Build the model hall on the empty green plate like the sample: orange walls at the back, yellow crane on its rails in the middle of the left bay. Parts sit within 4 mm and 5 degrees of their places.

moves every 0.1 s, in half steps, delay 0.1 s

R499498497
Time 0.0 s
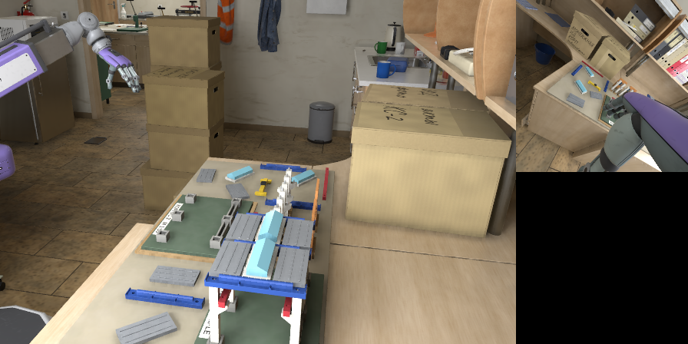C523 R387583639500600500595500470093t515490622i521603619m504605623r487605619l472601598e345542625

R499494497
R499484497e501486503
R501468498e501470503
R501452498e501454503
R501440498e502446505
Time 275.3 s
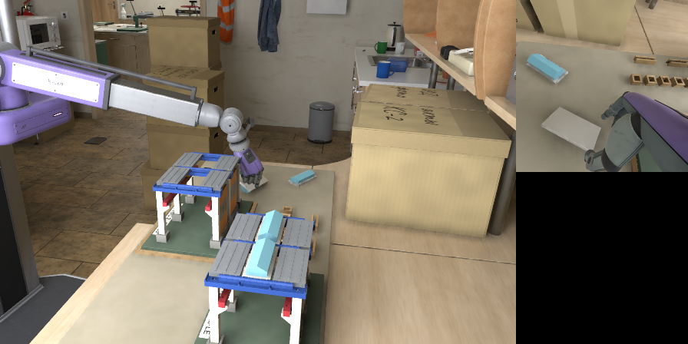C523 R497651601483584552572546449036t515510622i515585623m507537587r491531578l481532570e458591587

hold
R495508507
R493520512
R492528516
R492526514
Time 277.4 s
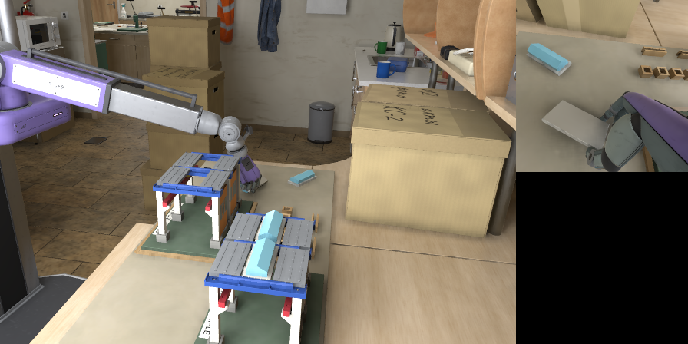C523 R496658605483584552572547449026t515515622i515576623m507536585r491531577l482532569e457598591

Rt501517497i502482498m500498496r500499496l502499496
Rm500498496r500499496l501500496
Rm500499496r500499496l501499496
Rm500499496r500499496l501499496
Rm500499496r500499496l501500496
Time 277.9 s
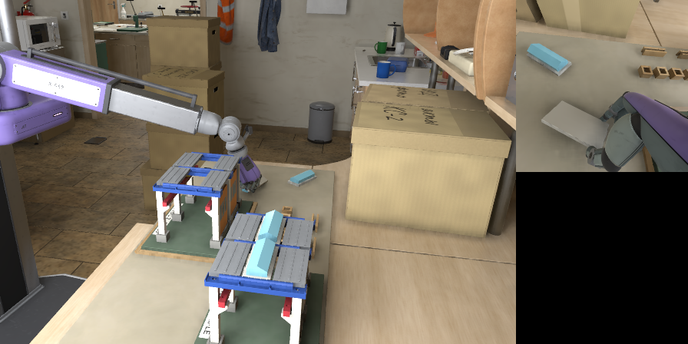C523 R496658605483584552572547449024t515515622i516575623m507533579r492529572l483531562e457597591

Rm500499496r500499496
R498494499m500499496r500499496
R498492499m500500496r500500496l500501499
R498488499
R498488499500498500500
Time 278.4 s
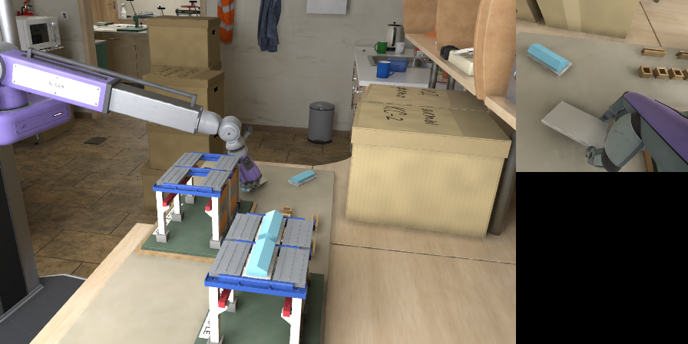C523 R496658605483584552572546449023t515515622i516575623m507532573r492528567l484531558e457597591

R498486499497496501500m500501498r500500497
R497482501491492501500
R499474504481484504500
R498470506475476503500
R499468508473472505500
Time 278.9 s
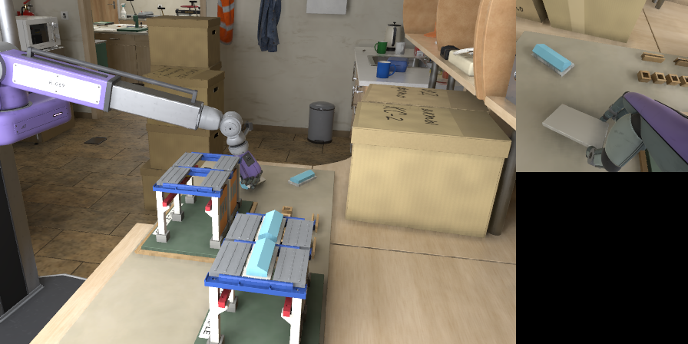C523 R496654605479586546575544450024t515515622i515575623m507533570r492528565l483531557e458594593

R496472511471470504500
R495472513470472506500
R492474514469472503500
R492474516469472503500
R489476517468472501500
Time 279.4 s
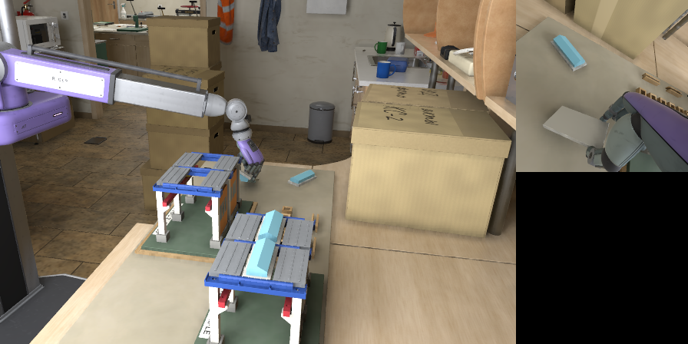C523 R495648607468593518584536459024t515515622i515575623m507533570r492528565l483531557e461587604

R489476517468474501500
R488476519468474501500
R488478519468474499500
R488480521467474498500
R486482520467476498500
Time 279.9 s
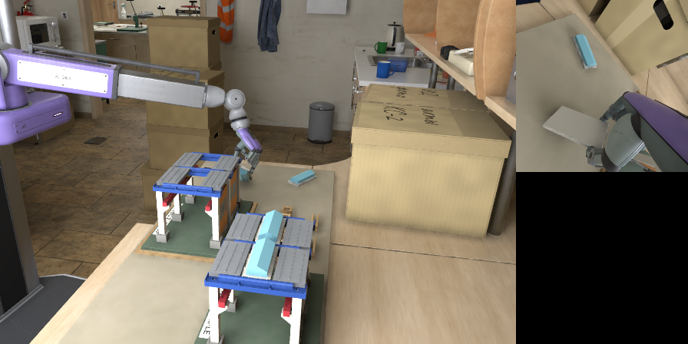C523 R493643610467593485591527470024t515515622i516575623m507533570r492528565l483531557e458584618

R485482522465476495500
R483484521465476495500
R483486521466476494500
R483488521466478494500
R484490520467478492500
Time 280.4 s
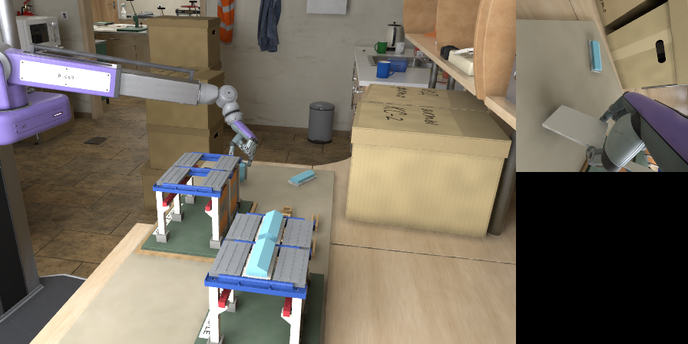C523 R490640614477585454597517483024t515515622i516575623m507533570r492528565l483531557e450585632

R482492519465478491500
R482494519465480491500
R483496517466480489500
R485500516466480489500
R485502516464480486500
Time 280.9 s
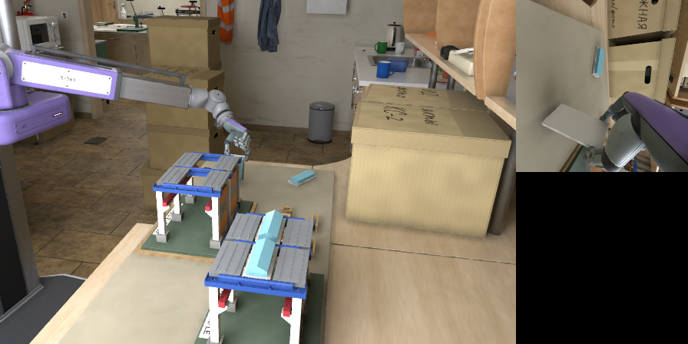C523 R487638618493570429600507496024t515515622i516575623m507533570r492528565l483531557e440592643

R486504514464484488500
R486506514462490492500
R489510511461496496500
R492510510458500497500
R495510507463500497500
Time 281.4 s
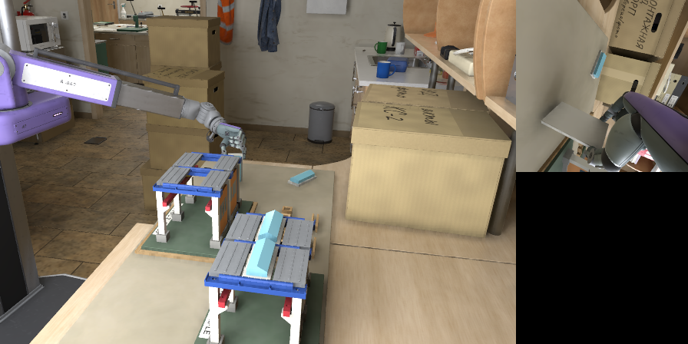C523 R485638621506545411600500507024t515515622i516575623m507533570r492528565l483531557e432604652

R496506505471500498500
R497504503481500499500
hold
hold
R499498497
